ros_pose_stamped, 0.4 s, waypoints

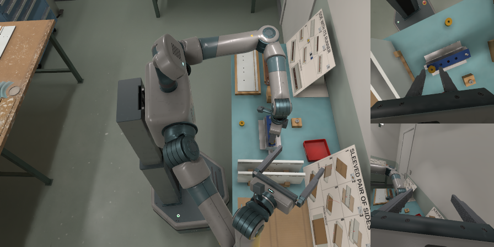R 446 -366 1416, 73 67 -12, 68 -71 17, 128. L 497 -45 967, -1 1 -100, 39 92 0, 44. Base. Camera 172 -716 2300, -6 52 -85, 99 -8 -12
right_pose: {position: {x: 0.4461, y: -0.3663, z: 1.4160}, orientation: {x: -0.670, y: -0.330, z: -0.638, w: 0.184}}
right_gripper: {position: 0.1280}
left_pose: {position: {x: 0.4968, y: -0.0448, z: 0.9667}, orientation: {x: -0.201, y: -0.980, z: -0.003, w: 0.006}}
left_gripper: {position: 0.0444}
base: {forward: 0.0000, left: 0.0000, turn_left: 0.000}

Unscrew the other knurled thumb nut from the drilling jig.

right_pose: {position: {x: 0.4459, y: -0.3653, z: 1.4163}, orientation: {x: -0.670, y: -0.331, z: -0.638, w: 0.184}}
left_pose: {position: {x: 0.4991, y: -0.0488, z: 0.9500}, orientation: {x: -0.487, y: -0.873, z: -0.001, w: 0.002}}
base: {forward: 0.0001, left: 0.0000, turn_left: 0.000}
